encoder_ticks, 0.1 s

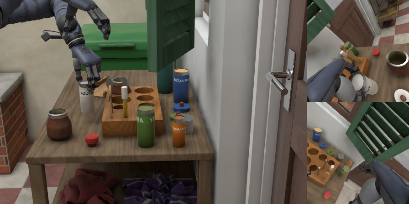R joints 111 40 -78 114 79 -96 72, 495 -119 1082, 0 0 -100, 100 0 0, 96, tips 15 -12 123, 21 106 124, 4 106 125, -13 107 122, -28 104 102. L joints 92 46 -96 124 66 -56 41, 460 67 872, 0 0 -100, -71 71 0, 41, tips 15 -18 124, 24 -73 125, 6 -74 125, -10 -40 61, -21 -40 55. Torso joints 585. Base. Camera 660 -1322 1321, 2 94 -35, 100 -3 -1
3311,2501,1160,3340,2951,953,2866,96,15,-12,123,21,106,124,4,106,125,-13,107,122,-28,104,102,3097,2573,956,3459,2797,1416,2513,41,15,-18,124,24,-73,125,6,-74,125,-10,-40,61,-21,-40,55,585,0,0,2048

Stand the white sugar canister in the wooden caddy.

3310,2502,1160,3341,2950,953,2867,96,15,-12,123,21,106,124,4,106,125,-13,107,122,-28,104,102,3159,2556,997,3419,2906,1379,2466,26,17,-39,119,22,-60,122,6,-64,122,-10,-40,59,-21,-40,54,586,0,0,2048
